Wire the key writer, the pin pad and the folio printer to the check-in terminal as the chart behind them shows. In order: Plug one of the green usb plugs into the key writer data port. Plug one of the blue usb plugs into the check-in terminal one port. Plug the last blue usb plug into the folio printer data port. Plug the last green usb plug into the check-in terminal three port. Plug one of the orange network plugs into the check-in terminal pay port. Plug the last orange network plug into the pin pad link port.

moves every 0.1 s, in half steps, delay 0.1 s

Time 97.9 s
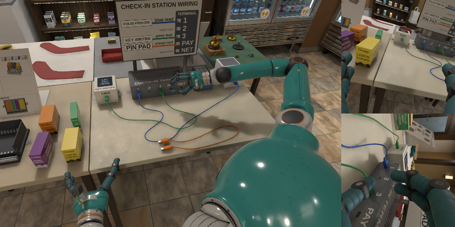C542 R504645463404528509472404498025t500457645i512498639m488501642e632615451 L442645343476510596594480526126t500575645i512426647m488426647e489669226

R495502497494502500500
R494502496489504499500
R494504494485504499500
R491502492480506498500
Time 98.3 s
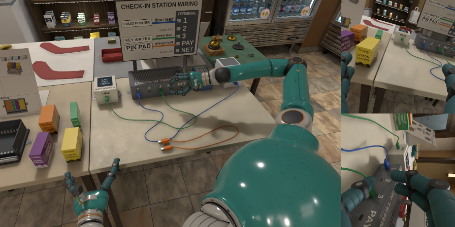C542 R503645462405529509472404504025t500457645i512498639m488501642e632616452 L442645343476511596594480526126t500575645i512426647m488426647e489669226

R489506491479506499500
R487506487474508498500
R487506485472510497500e485502505
R484506484467510496500e483498506
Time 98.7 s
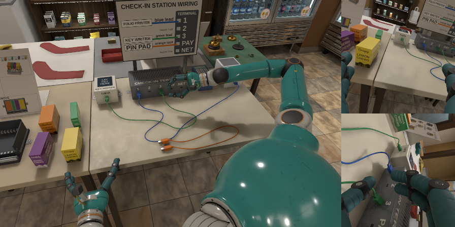C542 R500647459406532509471408525025t500457645i512498639m488501642e628617453 L442645343476511596594480526126t500575645i512426647m488426647e489669226

R484504482465510497500e477500506
R483508480461512496500e481504506
R482508478458514495500e475504506
R479508475456516495500e473504507
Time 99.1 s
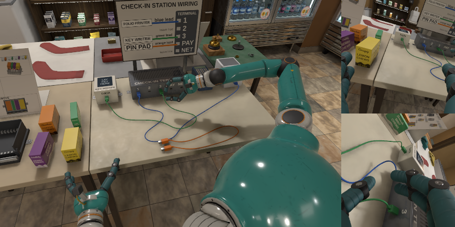C542 R496648455407536507473420553025t500457645i512498639m488501642e624618454 L442646343476511596594479526126t500575645i512426647m488426647e489669226

R481508473454518494500e473502507
R480510471451518493500e471504507
R480508471451520493500e468504506
R481512468449522491500e468506506
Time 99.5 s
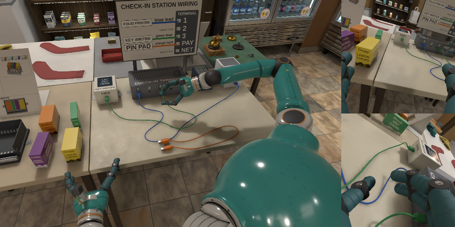C542 R491650449409542506480445581025t500457645i512498639m488501642e617619456 L442646343476511596594479526126t500575645i512426647m488426647e489669226

R482510464449524491500e466504505
R483510461446524490500e468498504
R485510461446526488500e461500502
R484514459445530486500e459504503
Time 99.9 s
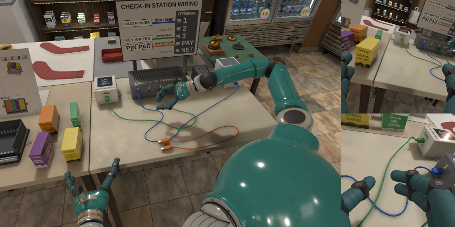C542 R488653441413550504495483598025t500457645i512498639m488501642e610619457 L442646343476511596594480526126t500575645i512426647m488426647e489669226

R486512456445530486500e461502502
R488512458446532488500e465500501
R492514456447534486500e462500500
R491510454447536486500e460498498
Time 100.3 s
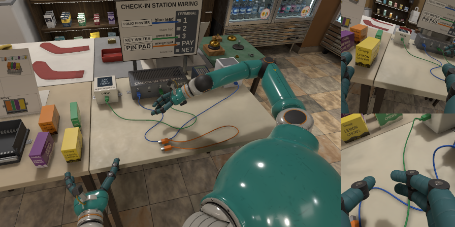C542 R485656431419558502519523596025t500457645i512498639m488501642e602619457 L442645343476510596594480526126t500575645i512426647m488426647e489669226

R493512454448538483500e457498497
R495510453450540483500e454500496
R499510452451540485500e458500495
R502512453453542484500e458498493
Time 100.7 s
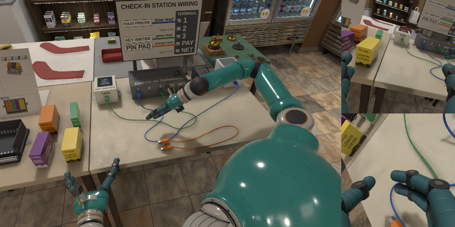C542 R484659421426567501548552571025t500457645i512498639m488501642e592620456 L442646343476511596594479526126t500575645i512426647m488426647e489669226

R502508455457544485500e455492490
R504510454459544484500e457496491
R507510456461544483500e461494492
R510508459463546485500e460492488
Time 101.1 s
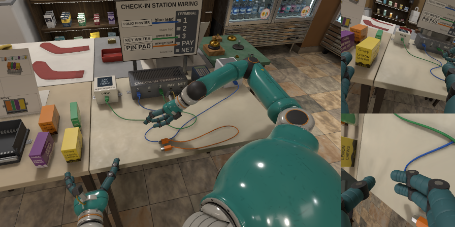C542 R485661411434575502571562533025t500457645i512498639m488501642e583618454 L442646343476511596594479526126t500575645i512426647m488426647e489669226

R512506460465548484500e460490486
R512506460468546485500e462494487
R513508462470546487500e462496485
R514506466475546487500e463492485
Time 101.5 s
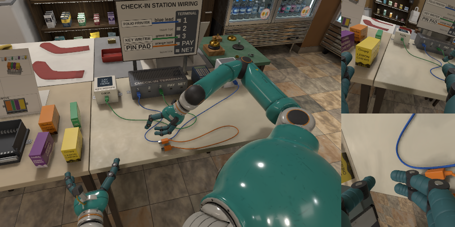C542 R488663402443582504581558491025t500457645i512498639m488501642e575617451 L442646343476511596594479526126t500575645i512426647m488426647e489669226

R517504467477546488500
R517504469480546490500
R516504472482544491500
R517502474482542491500
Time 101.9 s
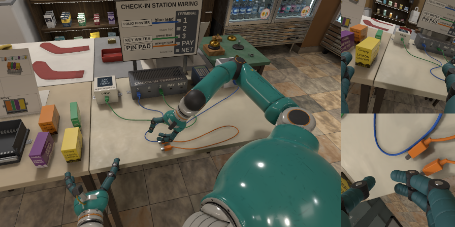C542 R491663396451586509576548455025t500457645i512498639m488501642e567616448 L442645343476511596594480526126t500575645i512426647m488426647e489669226

R517502475485542492500e471488482
R516500478488540495500
R517500480490538495500
R515500482491536497500
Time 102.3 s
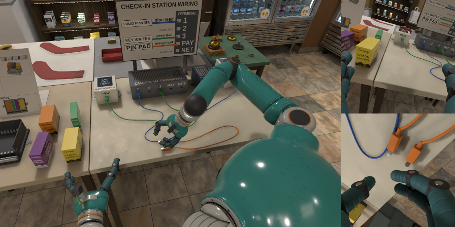C542 R495664391456589513562540433025t500457645i512498639m488501642e563615445 L442645343476511596594480526126t500575645i512426647m488426647e489669226

R514500485493534498500
R515500487495532497500
R513498487495528497500
R511498488496526499500
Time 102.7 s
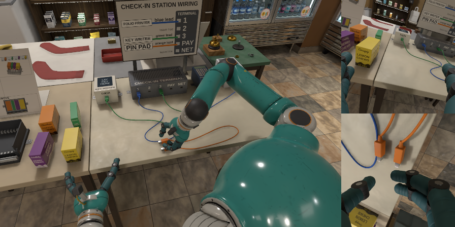C542 R498664388462591519542535416025t500457645i512498639m488501642e557614441 L442645343476511596594480526126t500575645i512426647m488426647e489669226

R511498490496524501500
R510498492498520501500
R508498493498518501500
R506500494498516501500
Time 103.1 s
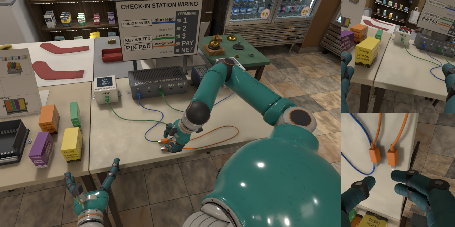C542 R500663386465591523527534410025t500457645i512498639m488501642e554613439 L442645343476511596594480526126t500575645i512426647m488426647e489669226

R507500496498512501500
R505500496500508500500
R503498497500506500500
R502498499500504500500
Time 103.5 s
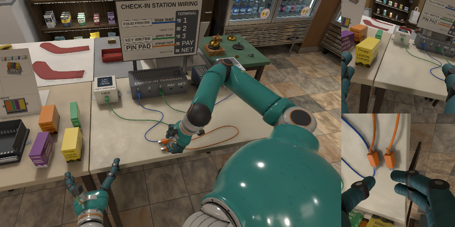C542 R501663385466591525521533408025t500457645i512498639m488501642e553612437 L442645343476511596594480526126t500575645i512426647m488426647e489669226

R500500500
hold
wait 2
R504530518
R507558534
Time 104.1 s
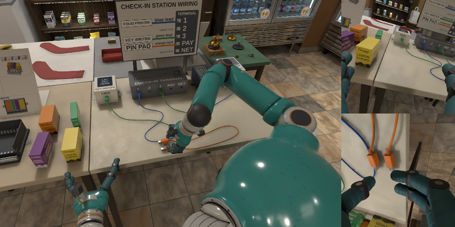C542 R501663385466591525520533408025t500457645i512498639m488501642e553614438 L442645343476510596594480526126t500575645i512426647m488426647e489669226

R506560525
R502544508
R502532499
R502526499e501510502
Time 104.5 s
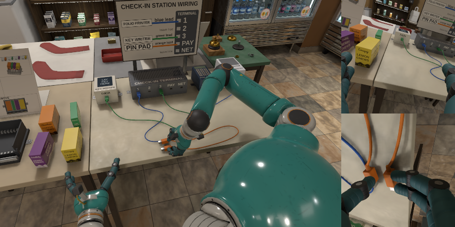C542 R503675390467591526520533408025t500457645i512498639m488501642e555621441 L442645343476511596594480526126t500575645i512426647m488426647e489669226

R500514500
hold
hold
Rt500518500m500496497
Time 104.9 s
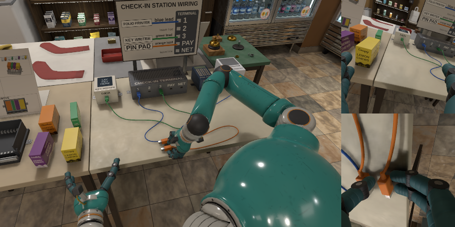C542 R503678390467591526520533408025t500457645i512497638m488501642e555621441 L442645343476511596594480526126t500575645i512426647m488426647e489669226

Rt500515502i500497497
Rt500515502i500495495
Rt500514501
Rt500516499i500498498m500497498
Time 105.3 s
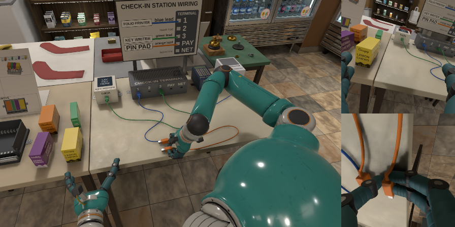C542 R503678390467591526520533408009t500471648i512495636m488499640e555621441 L442645343476511596594480526126t500575645i512426647m488426647e489669226

Rt500518497i500499500m500496497
Ri500497500m500493496
Rt500515497i500494499m500490495
Ri500492497m500487493
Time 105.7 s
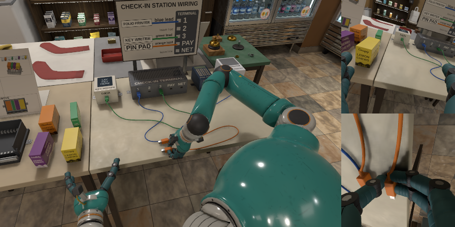C542 R503677390467591526520533408007t500476649i512497637m488501640e555621441 L442645343476511596594480526126t500575645i512426647m488426647e489669226

Ri500490495m500486492
hold
hold
R500488500
R500472500
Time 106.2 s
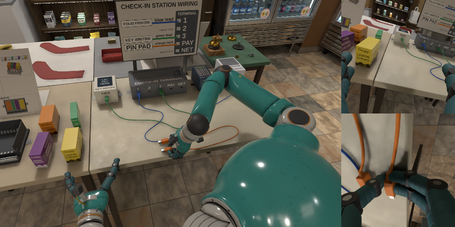C542 R503677389467591526520533408006t500475650i512495638m488500640e555621441 L442645343476511596594480526126t500575645i512426647m488426647e489669226

R499446503
R499432503
R500454500
R500484500
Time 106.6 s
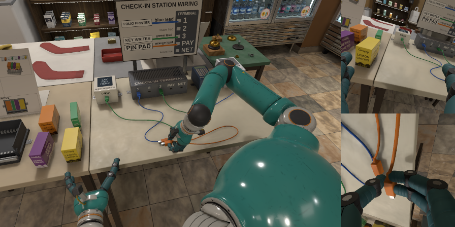C542 R503665390467591525520533408006t500475650i512495638m488500640e556614441 L442645343476510596594480526126t500575645i512426647m488426647e489669226

hold
hold
hold
R499482534488508508500
R495466567477518514500
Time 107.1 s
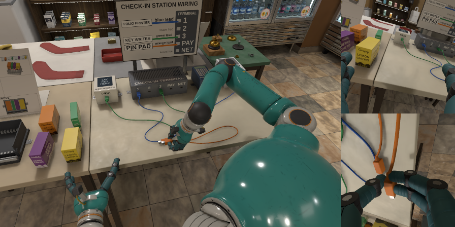C542 R503665390467591525520533408006t500475650i512495638m488500640e556614441 L442645343476510596594480526126t500575645i512426647m488426647e489669226

R496460583473520515500e601504558
R495462582474520517500e600506547
R496462579474522517500e594508537
R496464577474522517500e590510530
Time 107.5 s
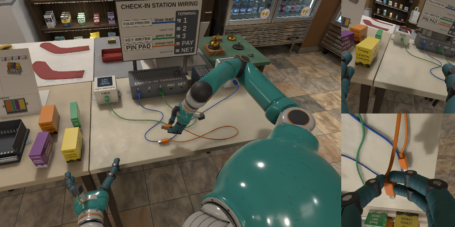C542 R502656408458590513502515401006t500475650i512495638m488500640e580616453 L442645343476510596594480526126t500575645i512426647m488426647e489669226

R498468577472520518500e582510520
R497468575472520518500
R498470572474522517500
R497476568473522515500
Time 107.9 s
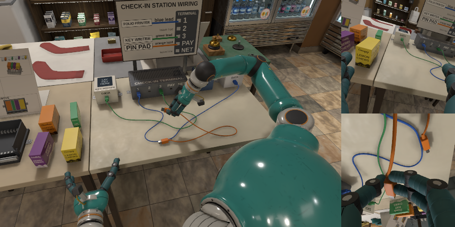C542 R501649424447585502486493401006t500475650i512495638m488500640e597618457 L442645343476510596594480526126t500575645i512426647m488426647e489669226

R498478564473520515500
R500482563474520517500
R503486560474522517500
R503490556472522518500
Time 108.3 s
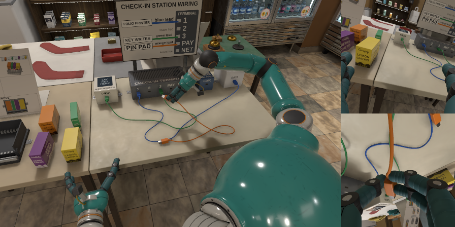C542 R501645436438579496474474407006t500475650i512495638m488500640e606621457 L442645343476510596594479526126t500575645i512426647m488426647e489669226

R502494552472520518500
R503498549474520517500
R504502545474522517500
R505506542472522518500
